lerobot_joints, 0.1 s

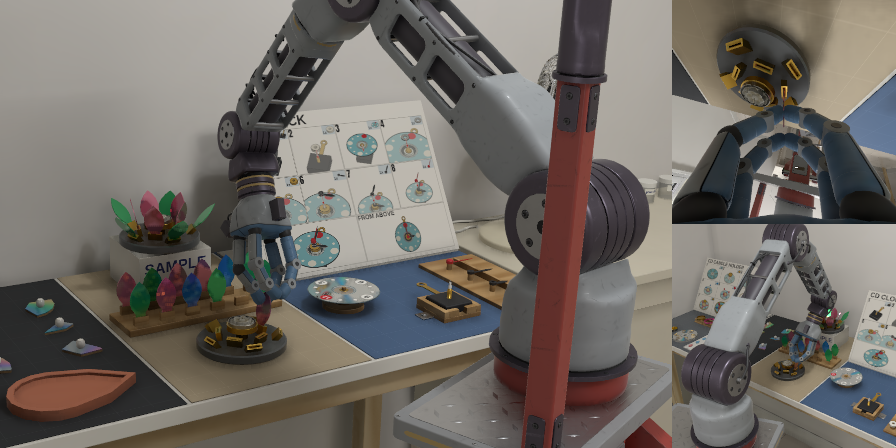R joints 12 51 90 13 71 79, 756 -50 899, -45 30 -84, -20 -95 -24, 0, tips 18 -5 146, 18 6 146, -18 6 145, -18 -5 146. Torso joints 459. Base. Camera -248 1167 1516, 56 -77 -30, -80 -60 4
{"j1.pos": 11.7, "j2.pos": 50.9, "j3.pos": 89.6, "j4.pos": 12.6, "j5.pos": 71.0, "j6.pos": 78.8, "grip.pos": 0, "thumb_x.pos": 18.5, "thumb_y.pos": -5.5, "thumb_z.pos": 145.5, "index_x.pos": 18.4, "index_y.pos": 5.9, "index_z.pos": 145.6, "middle_x.pos": -18.4, "middle_y.pos": 5.6, "middle_z.pos": 145.5, "ring_x.pos": -18.4, "ring_y.pos": -4.6, "ring_z.pos": 145.8, "t1.pos": 458.7, "forward.pos": 0.0, "left.pos": 0.0, "turn_left.pos": 0.0}

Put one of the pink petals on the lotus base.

{"j1.pos": 11.8, "j2.pos": 50.8, "j3.pos": 89.8, "j4.pos": 12.6, "j5.pos": 70.9, "j6.pos": 78.7, "grip.pos": 0, "thumb_x.pos": 18.5, "thumb_y.pos": 7.6, "thumb_z.pos": 139.5, "index_x.pos": 18.4, "index_y.pos": -13.1, "index_z.pos": 135.6, "middle_x.pos": -18.4, "middle_y.pos": -13.4, "middle_z.pos": 135.5, "ring_x.pos": -18.4, "ring_y.pos": 14.4, "ring_z.pos": 134.8, "t1.pos": 458.7, "forward.pos": 0.0, "left.pos": 0.0, "turn_left.pos": 0.0}
